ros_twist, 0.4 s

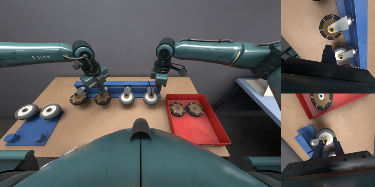R 442 -91 186, 0 -1 -100, -99 13 0, 31. L 433 200 181, 1 -1 -100, 83 -56 1, 0. Base. Head 0 50. Camera 106 1 548, 64 0 -76, 0 -100 0

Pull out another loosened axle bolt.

right_twist: {linear: {x: 0.036, y: 0.110, z: -0.008}, angular: {x: 0.00, y: -0.01, z: -0.09}}
right_gripper: {position: 0.031}
left_twist: {linear: {x: -0.001, y: 0.001, z: -0.001}, angular: {x: -0.02, y: 0.00, z: 2.08}}
left_gripper: {position: 0.000}
cmd_vel: {linear: {x: 0.000, y: 0.000}, angular: {z: 0.000}}
head: {pan: 0.00, tilt: 0.00}
